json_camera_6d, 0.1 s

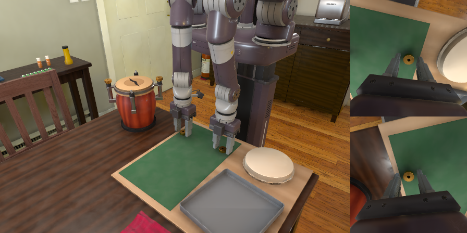R 32 56 1011, 3 86 51, 75 32 -58, 44. L 173 111 908, 3 86 52, 75 32 -58, 44. Base. Camera 597, -3 -86 -51
{"right": {"position": [0.032, 0.056, 1.011], "rotation": [0.662, -0.395, 0.637, 0.749, 0.317, -0.582], "gripper": 0.044}, "left": {"position": [0.173, 0.111, 0.908], "rotation": [0.661, -0.406, 0.631, 0.750, 0.320, -0.579], "gripper": 0.044}, "base": [0.000, 0.000, 0.000]}

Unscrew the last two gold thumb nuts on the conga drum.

{"right": {"position": [0.030, 0.036, 1.001], "rotation": [0.662, -0.395, 0.637, 0.749, 0.317, -0.582], "gripper": 0.044}, "left": {"position": [0.173, 0.093, 0.896], "rotation": [0.661, -0.406, 0.631, 0.750, 0.320, -0.579], "gripper": 0.044}, "base": [0.000, 0.000, 0.000]}
